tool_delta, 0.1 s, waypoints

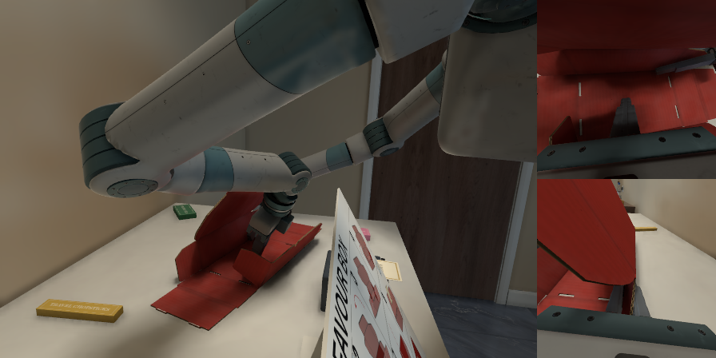R -52 374 894, -41 46 -79, -87 6 49, 13. L -25 374 766, -27 88 39, 47 -23 85, 0. Base. Camera 393, 0 23 97, 100 -2 0

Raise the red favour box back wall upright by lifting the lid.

R493499503500499500487 L497499507500499500500 B500500500
